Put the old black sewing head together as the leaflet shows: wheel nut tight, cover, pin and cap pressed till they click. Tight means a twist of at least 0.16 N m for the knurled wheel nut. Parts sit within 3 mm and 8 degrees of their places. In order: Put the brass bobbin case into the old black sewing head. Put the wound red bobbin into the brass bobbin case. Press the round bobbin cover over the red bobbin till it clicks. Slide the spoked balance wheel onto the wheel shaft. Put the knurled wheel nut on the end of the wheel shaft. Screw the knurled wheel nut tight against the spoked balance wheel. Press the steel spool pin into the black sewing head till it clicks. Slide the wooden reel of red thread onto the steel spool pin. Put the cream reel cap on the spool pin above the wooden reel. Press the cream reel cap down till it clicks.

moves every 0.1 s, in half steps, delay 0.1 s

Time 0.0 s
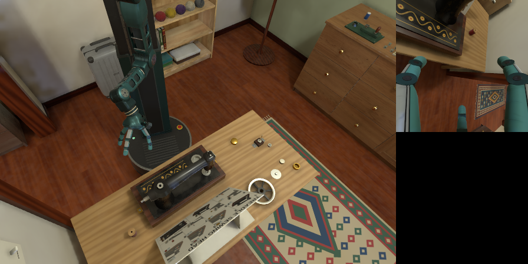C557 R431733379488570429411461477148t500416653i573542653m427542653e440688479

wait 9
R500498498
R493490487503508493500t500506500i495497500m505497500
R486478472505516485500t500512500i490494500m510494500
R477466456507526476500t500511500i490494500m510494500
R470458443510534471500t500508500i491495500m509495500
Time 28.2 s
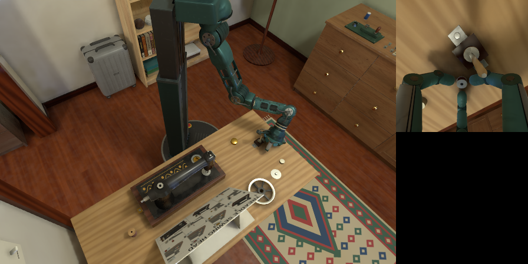C557 R608778411500600500556500583031t500476636i521512636m479512636e561725455

Rt500504500i496498500m504498500
Rt500503500i496498500m504498500
Rt500503500i496498500m504498500
Rt500503500i496498500m504498500
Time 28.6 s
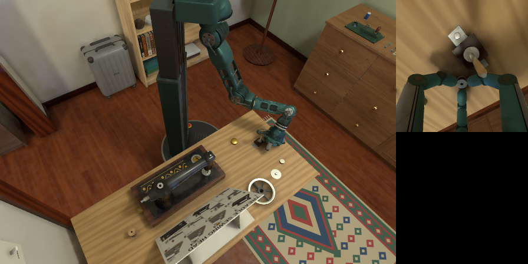C557 R608778411500600500556500583020t500482636i516509636m484509636e561725455

Rt500504500i496498500m504498500
Rt500504500i496498500m504498500
Rt500500499i499499499m502499499
Rt500502497i495497496m505497496
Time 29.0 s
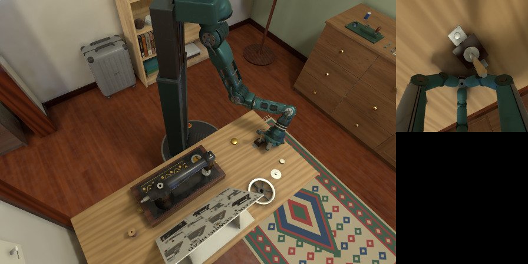C557 R608778411500600500556500583014t500484637i514508637m487508638e561725455

Rt500505495i492495493m508495493
Rm509495493
R502496498t500507496m508495494
R502480498
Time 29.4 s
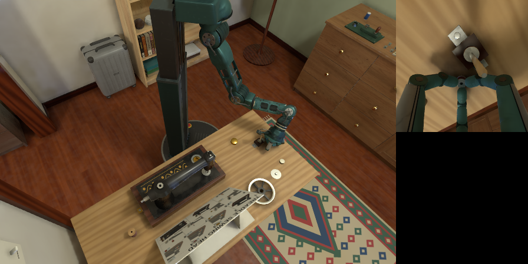C557 R608778411500600500556500583015t500483636i513508636m487507637e561725455

R502460491497500496500
R502444481494502491500
R492434469486508480500
R477428456478518472500
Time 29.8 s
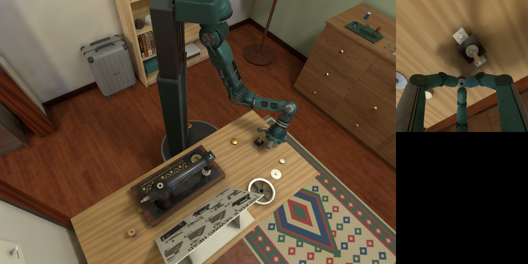C557 R608768408505600497557500582015t500483637i513508636m487507637e559726455

R455436448475526466500
R430456447473532467500
R409482455476530474500
R401502465485524487500
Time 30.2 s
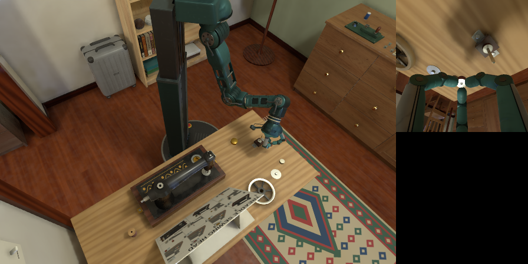C557 R596756398524594476571499570015t500483637i513508636m487507637e546731458

R397512476491518498500
R395518485495510505500
R394518491496500511500
R392516494493490516500
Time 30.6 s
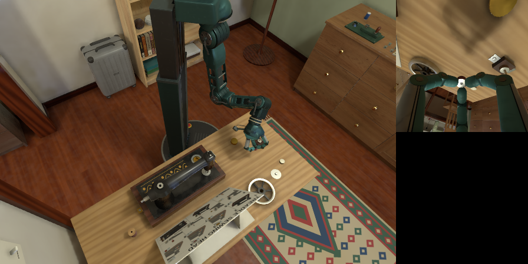C557 R574757393523592468578502562015t500483637i513508636m487507637e533735465

R393512495494484520500
R391510498499478523500
R393504497507474525500
R395500497516472527500
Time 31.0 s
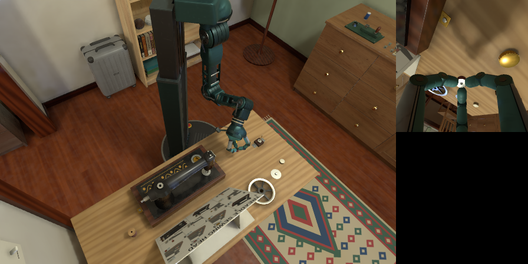C557 R551759393515594469568513572015t500483637i513508636m487507637e524736473

R395494495521474524500
R394492493526476519500
R400490490525480513500
R410488488520486508500
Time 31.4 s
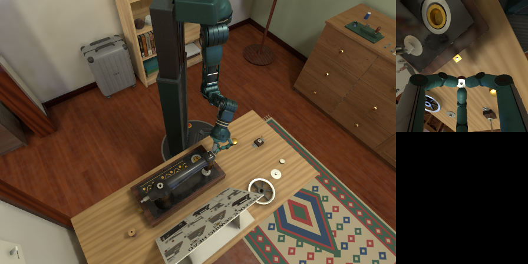C557 R529757392505599486552509585015t500483637i513508636m487507637e525736469

R426490487515492505500
R442494485t500507495i493494494m508495494
R463498489i493494494m508494494
R484500493500500502500i493494494m508494494
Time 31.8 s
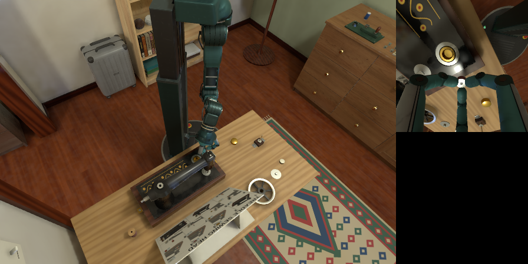C557 R514755390504600495547502588015t500483637i513508636m487507637e523735462

Ri493494494m507494494
Ri493494494m507494494
Ri493494494m507494494
R496510493i493494494m507494494
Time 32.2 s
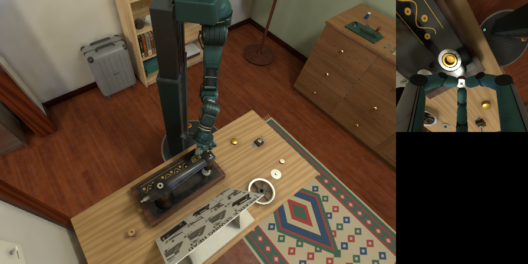C557 R512755389503600496547503588015t500483637i513508636m487507637e523735462

R485520479i493494494m507494494
R477530466i493494494m507494494
R472534461i493494494m507494494
R477536468i493494494m507494494
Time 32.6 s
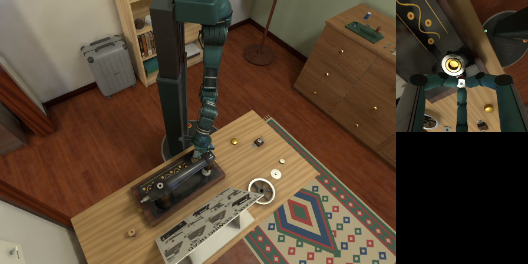C557 R509759385503600496547502588015t500483637i513508636m487507637e522734459

R486532480i493494494m507494494
R496526493i493494494m507494494
R502522498i493494494m507494494
R502516500i493494494m507494494
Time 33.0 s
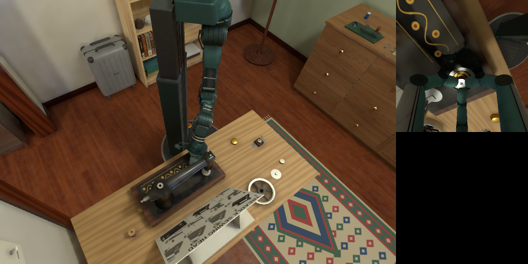C557 R506765381503600496547502588015t500483637i513508636m487507637e522734459

Ri493494494m507494494
Ri493493494m507494494
Ri493493494m507494494
Ri493493494m507494494
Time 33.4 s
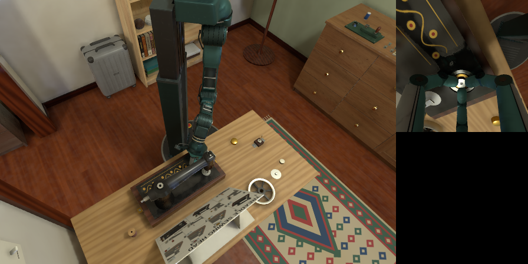C557 R506766381503600495547503588015t500483637i513508636m487507637e522735460

Ri493493494m507494494
Ri493493494m507494494
Ri493493494m507494494
R502502500i493493494m507494494
Ri493493494m507494494
Ri493493494m507494494
Ri493493494m507494494
Rt500506496i495495496m505495496
Rt500502499i498498499m502498499
Rt500499500i501500500m499500500
Rt500498500i501501500m499501500
R502500500t500497500i502501500m498501500
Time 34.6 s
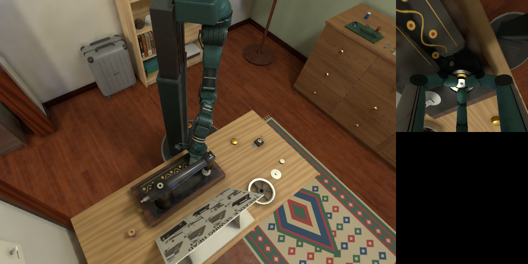C557 R506766381503600495547503588015t500483637i513508636m487507637e522735460

R502484500t500495500i505503500m494503500
R505468503
R516466517494498501500t500498500
R534472534486496503500
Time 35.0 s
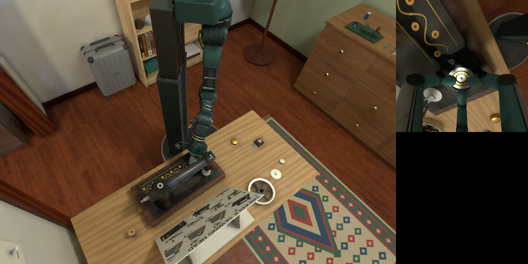C557 R506761382503600495547503588026t500478637i518510636m482510637e522735460

R560488545478492502500
R583500546469488500500
R599510533467486497500
R605514513468484494500
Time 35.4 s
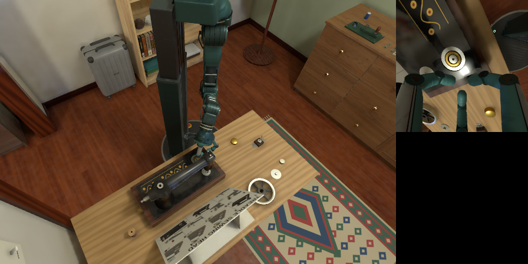C557 R519759390503597477541520589027t500478637i519511636m481511637e523736480

R606518490476482495500
R608520478486482493500
R608518468493482493500
R605518464497480495500
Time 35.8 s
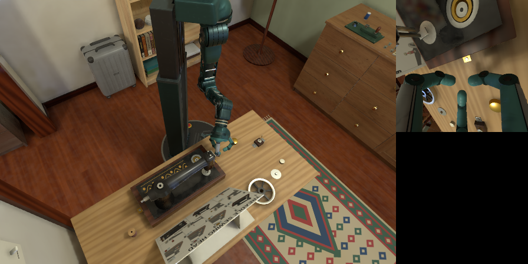C557 R541761388510593464531532590027t500478637i519511636m481511637e521735482

R605518462498478498500
R603520463498476500500
R603520465498472502500
R601522467499468504500
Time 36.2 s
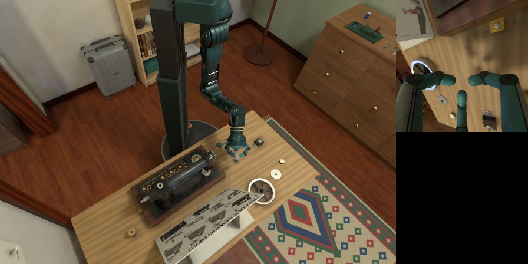C557 R562765380516592464517533593027t500478637i519511636m481511637e526736470

R605522472504466507500
R606522480506464511500
R609520484508466511500
R607518484508470511500
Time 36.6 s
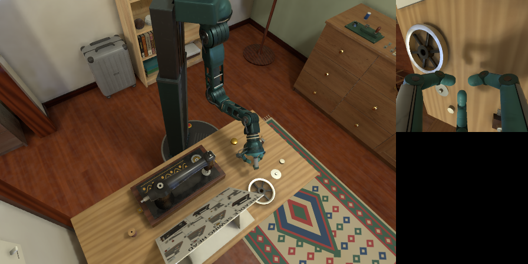C557 R584769376518594471491531595027t500478637i519511636m481511637e536733458

R596514482508476509500
R584512481505480505500
R568510482502486502500
R550506484500492500500
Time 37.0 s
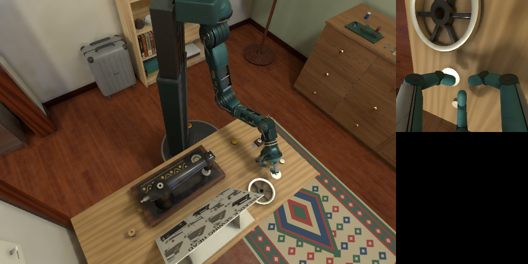C557 R603771372517596478474525593027t500478637i519511636m481511637e547728448

R527504490
R511504496
hold
hold
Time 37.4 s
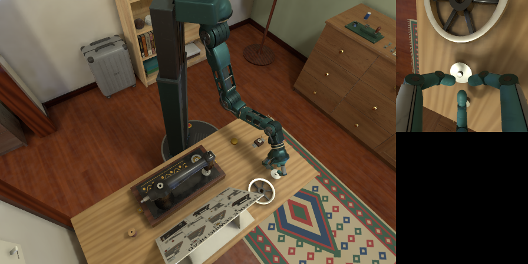C557 R607771371517596479472526592027t500478637i519511636m481511637e550727447

hold
hold
hold
R502506498
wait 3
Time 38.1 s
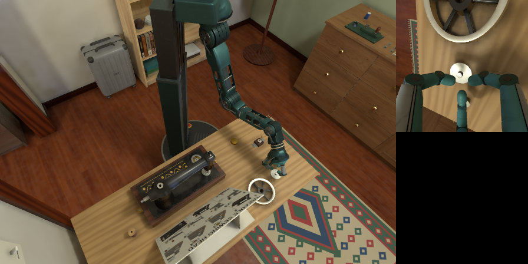C557 R607771371518596479472526592027t500478637i519511636m481511637e549727447

R505508495507498507500
R508514490515494513500
R511518483522492518500
R511522483525492521500
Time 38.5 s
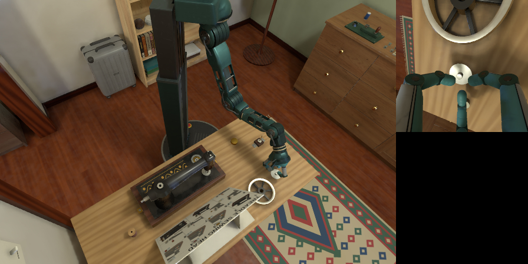C557 R608773370510599488467515593027t500478637i519511636m481511637e554723441

R511522485521494520500
R508524488515496515500
R505524495
R504522497502498502500
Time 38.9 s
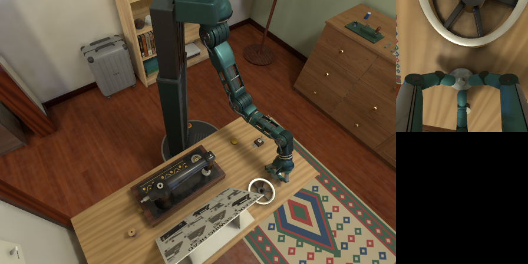C557 R609777368500600500463500593027t500478637i519511636m481511637e561716433

R502516498
R504510497500500500500
R504506497
hold
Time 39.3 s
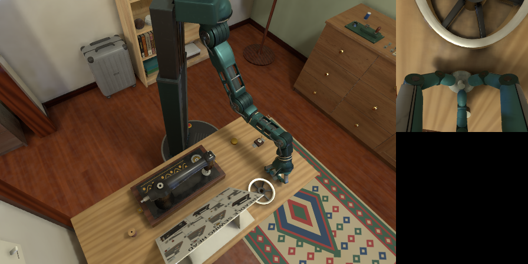C557 R609779368500600500463500593027t500478637i519511636m481511637e561716433

Rt500504500i498499500m503498500
Rt500507500i496498500m505497500
Ri496498500
Rt500505500i496497500m505497500
Rt500504500i496497500m505497500
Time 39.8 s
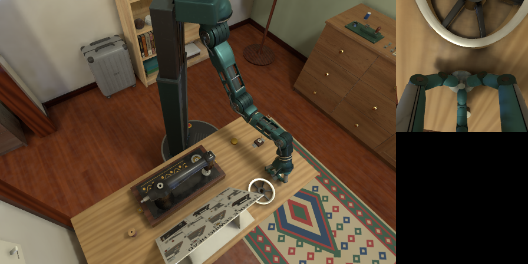C557 R609779368500600500463500593017t500484637i515509636m486508637e561716433

Rt500504500i496497500m505497500
Rt500499499i496497500m500500499
Rt500501499i499500500m502499499
Rt500506496i494496495m508495494
Rt500510494i490494491m513492490
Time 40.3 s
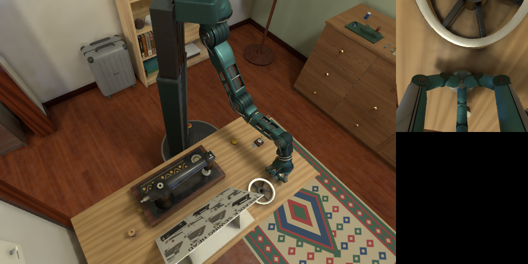C557 R609779368500600500463500593010t500487637i511506637m489507637e561716433

R504502497t500510494i489494491m513492490
R502488500t500509494
R500474502
R494472511497500496500
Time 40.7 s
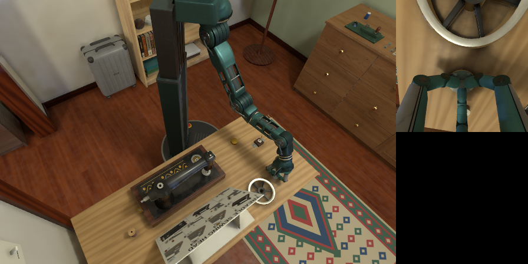C557 R608776368500600500463500593009t500487636i511506636m489506637e560716433

R486476521493500493500i488493491m513492490
R477480535488500490500t500510492i487492489m515491488
R470480543485500487500t500512492i485492488m516490487
R461482551480500484500t500512491i485491487m517490486
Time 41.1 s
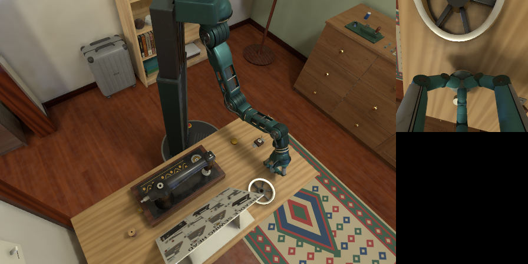C557 R604771375507599492463510592008t500488636i511506636m489506637e552725444

R454480556478502480500
R441478563475504479500
R430476567477504478500
R418474570482506483500
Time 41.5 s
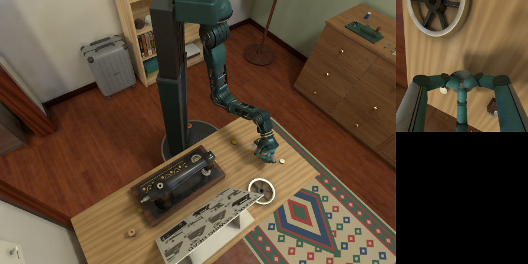C557 R592765388521594475468531590008t500488636i511506636m489506637e533735464

R411474565490510490500
R408476558497514495500
R404480548502518500500
R400482539504524501500
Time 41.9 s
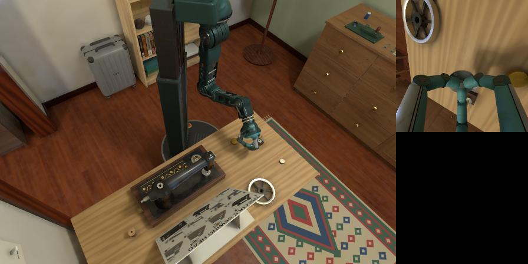C557 R572760400524592469478536591008t500488636i511506636m489506637e517735482

R396482532507528503500
R392484520509534502500
R389486508511538504500
R391490494518544507500
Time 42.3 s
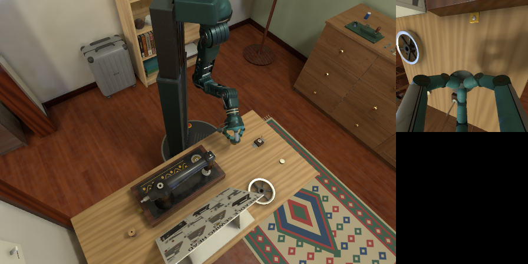C557 R549756405516594469499531595008t500488636i511506636m489506637e514733493

R392492479526546509500
R395496464532546508500
R396498452534546505500
R407502446527540503500
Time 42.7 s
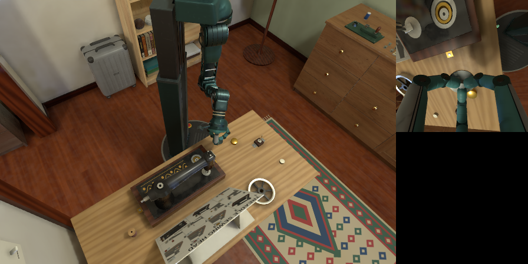C557 R527754400505599486529512595008t500488636i511506636m489506637e523736480

R421504443521532502500
R441506451513524502500
R457506460506516501500
R479504476502508502500
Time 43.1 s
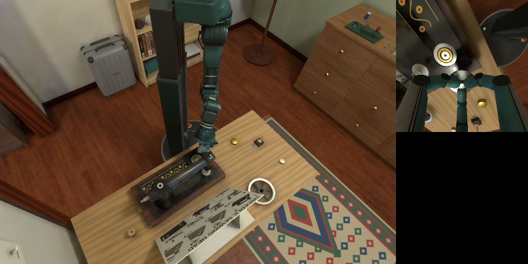C557 R513755391504600496546502589008t500488636i511506636m489506637e523735463

Rt500510493i486492489m515490487
Rt500511492i485492487m516490486
Rt500512491m517489485
Rm517489485
